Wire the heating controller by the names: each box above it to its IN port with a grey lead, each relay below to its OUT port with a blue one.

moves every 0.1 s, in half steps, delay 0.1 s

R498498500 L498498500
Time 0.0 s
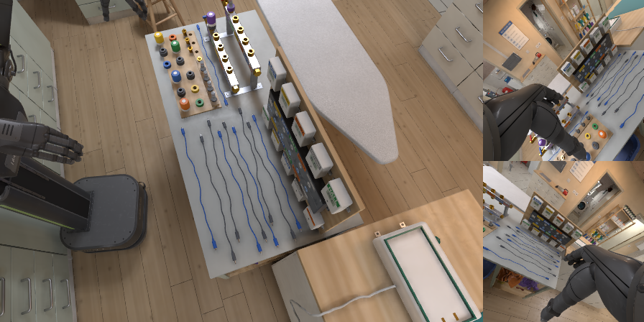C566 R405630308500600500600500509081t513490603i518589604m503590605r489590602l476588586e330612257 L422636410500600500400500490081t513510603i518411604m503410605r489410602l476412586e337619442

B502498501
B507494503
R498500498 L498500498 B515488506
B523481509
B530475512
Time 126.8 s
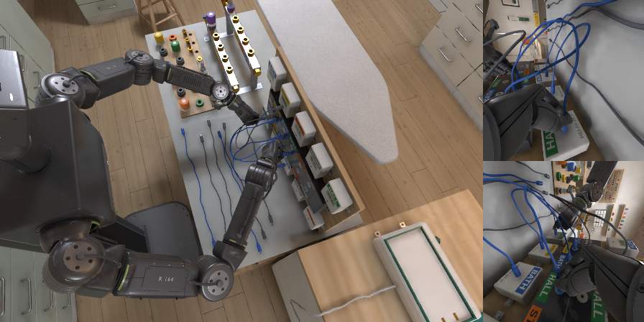C566 R534722348570567524468500595000t513532604i514547605m506537555r492535549l482535544e479694249 L517750400570567524467500595000t514464604i514458605m506462554r491464548l482465543e410690415

R471474483t500489501i499511501r500500503 L484482495t498514501i498485501m500501506l500501503
R461466476t500494500i499506500m500501503r500500502l500500501 L482482495t499508500i499491500m500500505r500500502l500500502
R446460464t500498500l501499502 L478480495t500503500i500497500m500500502
R430458449m500500501 L468474497m500500501r500500502l500500501
R423464431500504500500r500500501 L460472498500496500500t500499500i500501500l500500501
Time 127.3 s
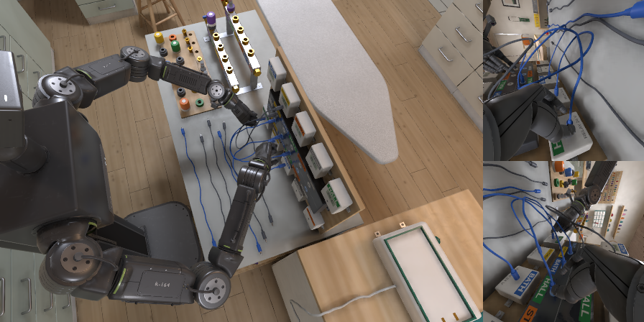C566 R528717345570567524468500595012t513522604i513557605m506537562r492534554l482533548e478694245 L513746400570567524467500595014t512479604i513442605m506463562r492466554l482466548e408687417

R426478419500514500500l500500501 L458470502500486500500r500500501e482442535
R440492419500522500500 L464476494498482500500l501500501e481458525
R459504430500528500500 L472482495498478500500e466510505
R473506443500530500500 L476488501498474500500e454548490
R480508449500532500500 L478490511500468500500l500501501
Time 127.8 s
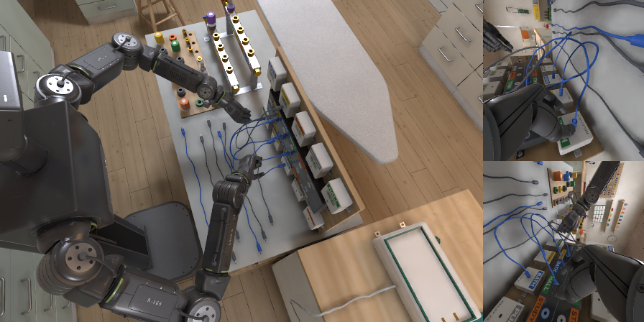C566 R515713330572567517477500597012t513522604i513557605m506536562r492534555l482532550e472697230 L506742399568567530460500592012t512478604i513443605m506464562r492466555l482467549e402680423

R477510443500536500500 L479490519502460500500
R475512433500542500500 L479490519502456498500
R477514427500546500500 L479492521502452498500
R481518425500548498500 L479494523502450498500
R487524427498548498500 L479498525502450498500
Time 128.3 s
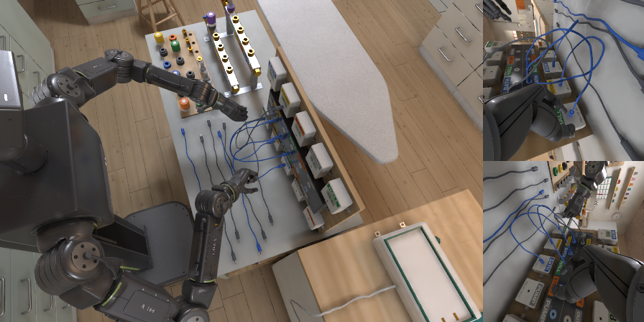C566 R511715318574567498503500600012t513522604i513557605m506536562r492534555l482532550e464702225 L502740403558567546438500578012t512478604i513443605m506464562r492466555l482467550e392693418

R495532430498548500500 L481500527502450500500
R507540438498548500500 L483504529502450500500
R520550451500548500500 L487506527502452500500
R535556470500548498500 L489508527500452500500
R545560486500548498500 L491512524500452500500
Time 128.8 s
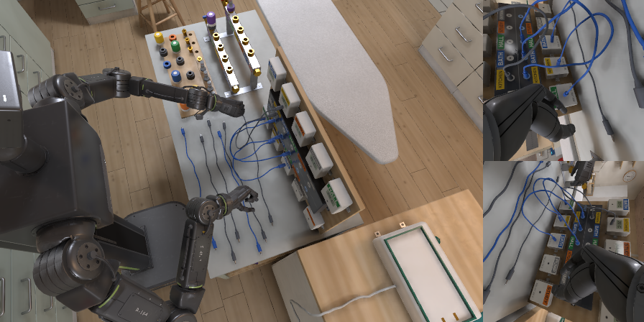C566 R510721305570567476533500595012t513522604i513557605m506536562r492534555l482532550e456708223 L498740408541567562417500556012t512478604i513443605m506464562r492466555l482467550e389705409

R550562502498548500500 L495516524502452500500
R552562510498548500500e490542591 L501518524502452500500
R549564514500548500500e477546605 L507522522502452500500
R545566512500548498500e463546612 L513522517502454500500
R534568510500544500500e459540608 L515522511502456500500
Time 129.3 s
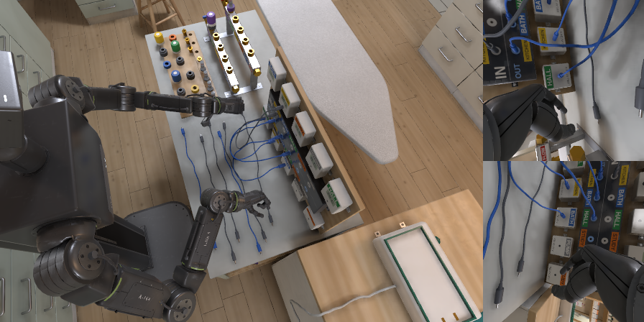C566 R521735302556567452565500576012t513522604i513557605m506536562r492534555l482532550e453716237 L496744415516567572402500521012t512478604i513443605m506464562r492466555l482467550e393713399

R524566507500538500500e464528596 L516520505500462500500
R514560505498528500500 L516518501500470500500
R506548504498520498500 L514512499500480500500
R502530502 L508508500
R500514500500504500500
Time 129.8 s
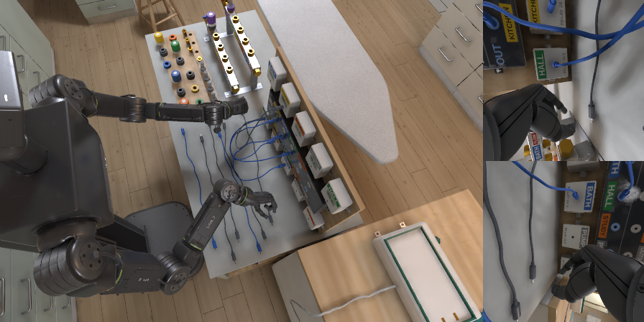C566 R525747303543567439581500558012t513522604i513557605m506536562r492534555l482532550e447721254 L498748417498567574400500497012t512478604i513443605m506464562r492466555l482467550e402716390

hold
hold
R500506500502508500500 L500506498502492500500
R502514502502518500500 L502514500500484500500
R504522502500530500500 L504524500500474500500
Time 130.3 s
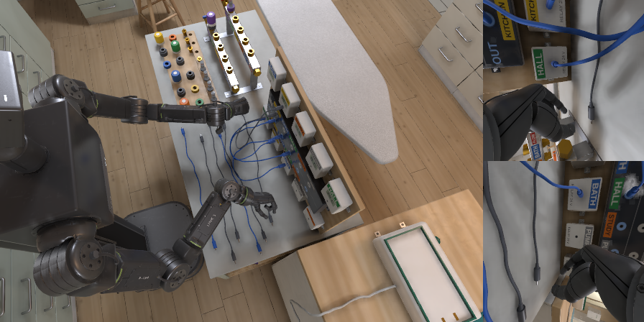C566 R526750304541567438584500555012t513522604i513557605m506536562r492534555l482532550e446721256 L499749418495567574400500493012t512478604i513443605m506464562r492466555l482467550e403717389

R506526502500536500500e501494566 L506528500500468500500
R504526502500536500500e495494572 L506528500500466500500
R504524502500534500500e497490568 L504526498500468500500
R502522502500530498500e501488560 L502522500502472500500
R500522502500526498500e502486554 L500522500502476500500
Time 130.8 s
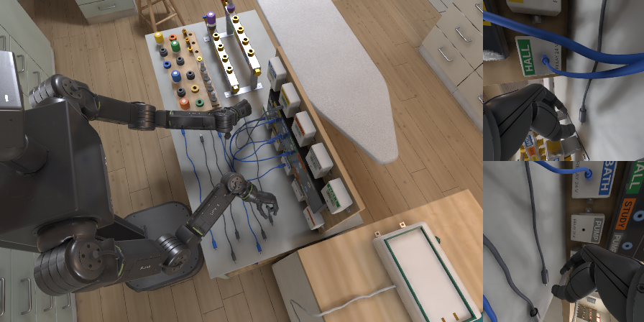C566 R527755304525567430594500534012t513522604i513557605m506536562r492534555l482532550e446720267 L500755418480567571404500473012t512478604i513443605m506464562r492466555l482467550e411717382

R500526502502518500500e506488538 L502524500500484500500
R500528500502510500500e509488522 L500530498500490500500
R500528498e512492507 L500528498
R498524498500502500500e514492501 L498524498
R498516498 L498516498
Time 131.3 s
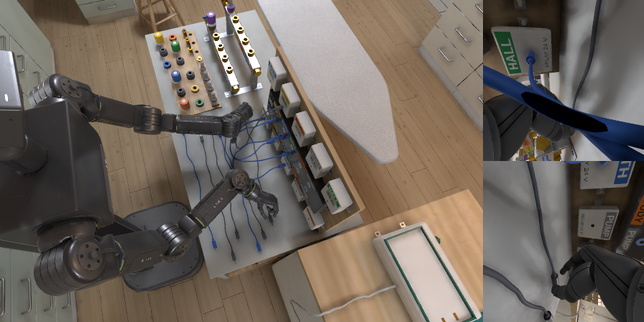C566 R527760304517567428597500522012t513522604i513557605m506536562r492534555l482532550e447718274 L500760418471567569408500462012t512478604i513443605m506464562r492466555l482467550e417715378

L498508498
hold
Rt501503500i501497500
Rt501509498i501492498m500500498r500500498l500501498 Li500501500
Rt502514496i502487496m500500497l501500498
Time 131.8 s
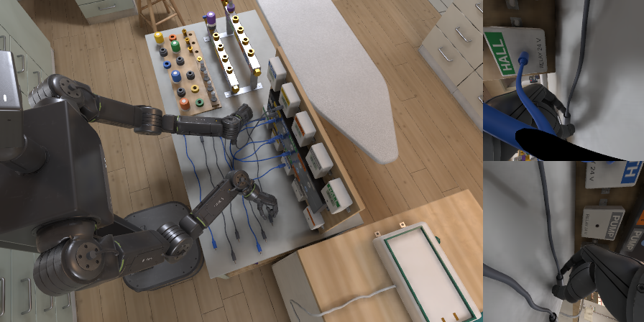C566 R527762304516567428598500522012t512522604i512557605m506536562r492534555l482532550e448718274 L500762418472566569408500462012t512478604i512443605m506464562r492466555l482467550e418715377

Rt502518494i503482494r500500497l501500498 Lt501496500i501505500
R498500498498500500500t502515495i503485495m500500497l501500498 L498500498502500500500
Rm500500497r500500498 Li501506500
R498502498500500500500i503484494r500500498l500500498 L498500500500500500500t501496500i501507499
R498502498t502515495m500500497r500500498l500500498 Li501507499
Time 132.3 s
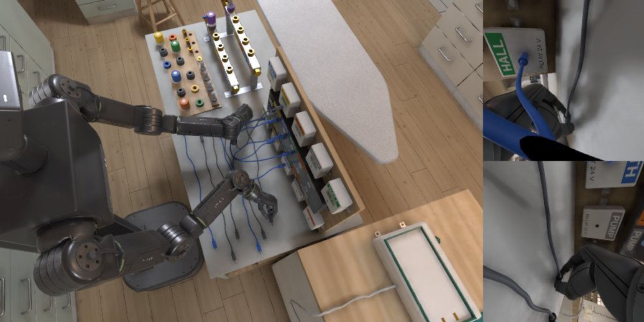C566 R527762304517567427598500522000t513531603i514551604m506536558r492534552l483533547e448717274 L500762418472566570408501462008t512475604i513445606m506464562r492466555l482467550e418715377

R498502498500500500500t502515494r500500498 L498500500500500502500t500496500i501507499
Lt500496500
R498504498500500502500i501483493m500500498r500500498l500501498 L498502500500500500500t501496499i501504499
R496498500502500502500 L496494500498500498500t501489496i502512495m500500498r500500498l501499498
R494484498e490504500 L494482498t502482493i503519492m500500497
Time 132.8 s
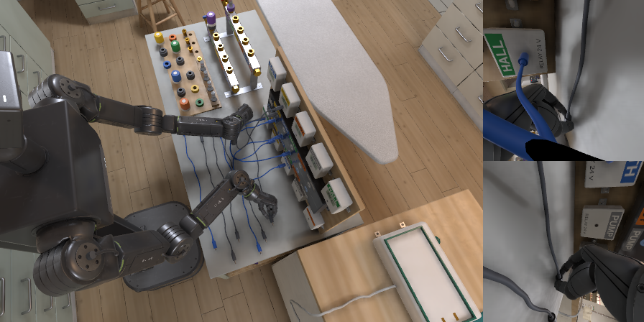C566 R527762304517566427598499522000t513531603i515551604m506537555r492534550l482533545e448717274 L500762418471566570408500462003t512472605i513450606m506464562r492466555l482467550e418715377

R490468496502496500500t503512495i502486495m500501499r500501499l500501499e478512495 L488466495498504500500t503481492i504520491r500500497
R482454495500488500500t502507498i501492498e467520481 L475452489500512500500t501487495i502512495m500500497l500500498
R466448492500476500500t502505499i501494499r499501499e456528462 L459448484500522500500t501493498i501507498m500500497r500500498
R447448486500466500500t501506498i501493498r499501499e434536447 L439450477500532500500t501492497i502508497r500500498l500500498
R429456481500458500500t501509497i502491497e417538434 L423458469500540500500t501489496i502511496m500500497r500500498l500500498
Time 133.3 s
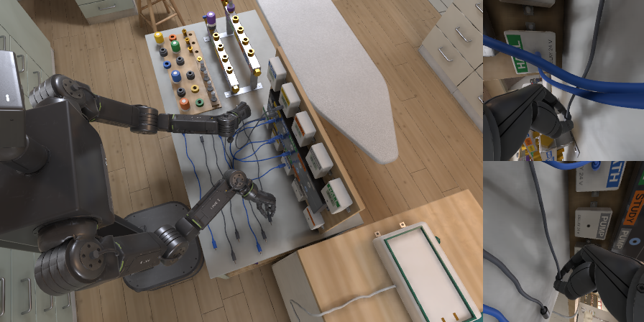C566 R525756304520567429596500527002t513530603i513551605m506537553r492535548l482535543e444721272 L498756417476567570406500467002t513472604i513451605m506464558r492466552l482467547e411718380

R415466476500454500500t501511496i502489496r500501499 L410468464500546500500t501487496i502513495r500500498
R405476474498452498500t501513496i502487495 L402478460500548500500t502485495i502514494m500500497r500500498l500499498
R401484474498450498500t501515495i502485494 L398486458500548502500t502483494i503516493r500500498
R399486480498450500500t501516494i503483493 L398488456500548502500t502481493i503518492r500499498l500499498
R401478486500450502500 L398484456500548500500m500499499e371450566
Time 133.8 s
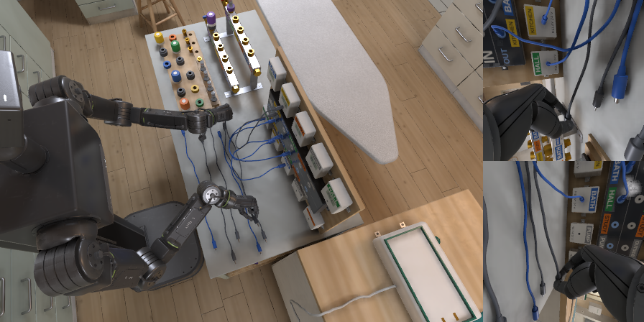C566 R509750300542567439583500556001t514530604i513550605m506537553r492536547l482535543e427727254 L481750410498567574400500497002t513471604i514451605m506464554r492466549l482466544e385720390

R412464498500450502500t501517493i502482492e446492416 L402474458500550500500t503482493l500499499
R426448511500450500500i500482492e467490431 L410458462500550500500t506483493i497518491m500499499r500499499
R447434524500450500500 L424440467500550502500
R470424535500450500500 L443422473500550502500t510485494i497519491
R490420542500450500500 L465408482498550502500t510482493i503517493
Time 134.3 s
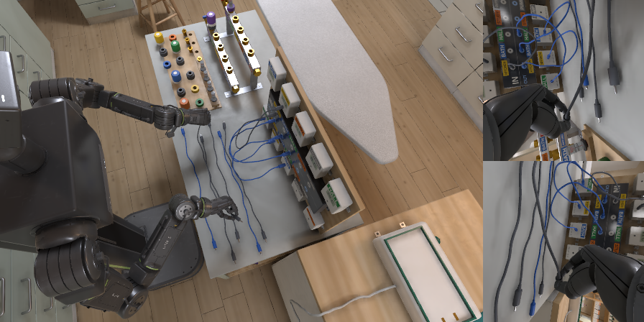C566 R493742301560567457559500581001t512530603i513550604m506537553r492536547l482535543e417726238 L463744402523566571405500531001t509470603i513452605m506462553r492465547l482465543e361706404

R504420546500450500500 L485400489498550500500
R512424552500450500500 L504398496500550500500
R516428555500448502500 L514396499500548500500t499481492
R521432559500448502500 L522398501500548500500
R525436563502448502500t504518493 L528398501500548500500
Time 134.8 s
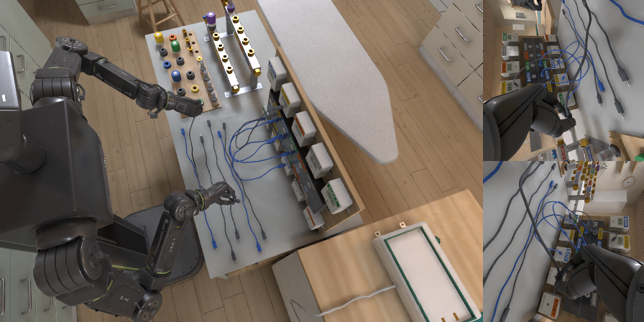C566 R493726312571567480527500596001t512530603i513550604m506537553r492536547l482535543e431724235 L460724400546567559421500562001t518471604i513451605m506462553r492464547l482465543e358678423

R527440565502450500500 L536400502500550500500t498483493i503518492
R531444567502450500500 L542402502500550500500
R533448569502450500500 L548406504500550500500
R535452571502448502500 L554410504500548500500t503483493i497519490
R540452578502454502500 L566412503498544500500t507486495i494517491
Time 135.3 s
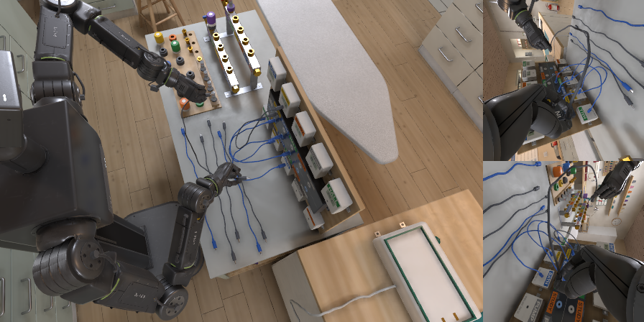C566 R499714326574567506492500600001t513530604i513550604m506537553r492536547l482535543e450718239 L468705400563567540447500585000t510468603i522453605m506462553r492464547l482465543e369640430

R544454588500464500500 L582414500498536500500t510489496i496515492r499499499
R550456598502476500500 L600416498500524500500t509493499i499508497
R557464608 L614424493t507492498
R561480607 L622446487t504488496i501509497
R564504599e548452582 L621482481t501486495i502511496
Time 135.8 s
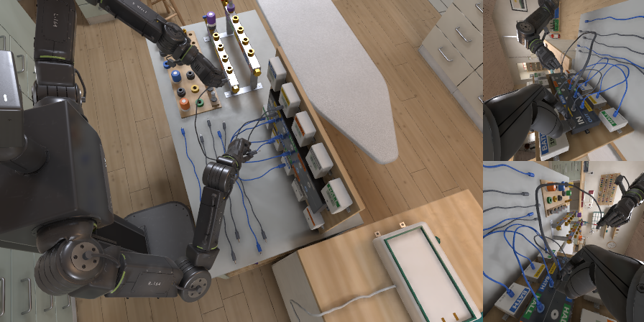C566 R508706345570568523469500595001t513530604i513550604m506537553r492536547l482535543e465709252 L486688401570568524467500594003t516472604i513452605m506462553r491464547l482465543e388616423

R566524583e550444554 L613510481t499485495i502513495
R567532561500500500500e544446538 L600528490498500498500t499483494i503516494
R562530543 L580530496t499482492i503518492
R551522528 L560524503t499482493
R535514516 L538516506i501520491
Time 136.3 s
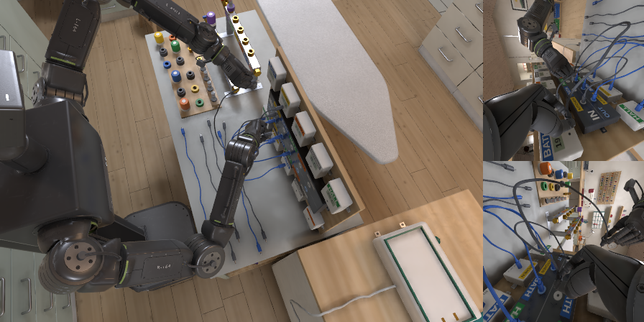C566 R521710362569568523468500595001t513530604i513550604m506537553r492536547l482535543e474700264 L509688399570568523469500595002t516471604i516451605m506462553r491464547l481465543e410617418

R518506507 Lt503482493i497521490
Rt501515494i502485494 Lt507489496i496515493
Rt500509497i501491497 Lt508494498i498509496
Rt500507498i501493498 Li500509497
Ri501492498 Lt503491497i499508497
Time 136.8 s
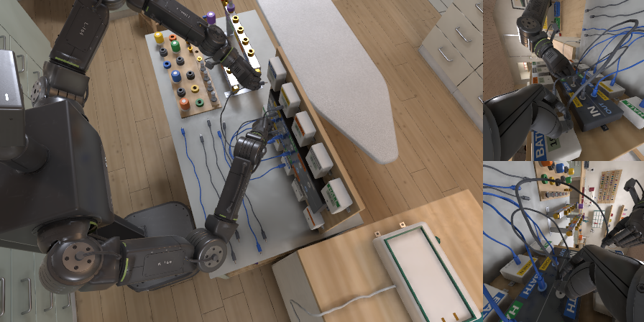C566 R526711364570568523468500595001t513530604i513550605m506537553r492536547l482535543e475698267 L514691400570568523468501595002t513471604i515451605m506462553r491464547l481465543e415620417

Lt500490497i501507498
hold
Lt498491498
hold
hold
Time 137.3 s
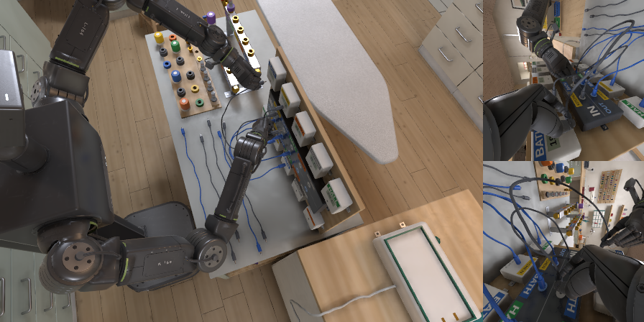C566 R526712364570568523468500595002t513529604i513550605m506537553r492536547l482535543e475698267 L514691400570567523468501595003t516471604i514451605m506462553r491464547l481465543e414620417

Li501509497
hold
R500498498 L500498496
R506496498500500502500 L506498498
R512496497 L512498497
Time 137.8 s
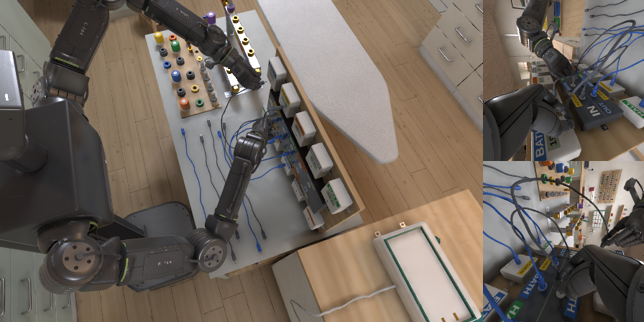C566 R526712364570568523468500595002t513529604i513550605m506537553r492536547l482535543e475698267 L514691400570567523468501595003t515471604i513451605m506462553r491464547l481465543e414620417

R514496499500500504500 L516498499
R514496499 L516498501
R514498501 L512498501
R512498501500500500500 L510498504t499492497
R512498499t501510497i502490497 L510498504t498491497i501511496
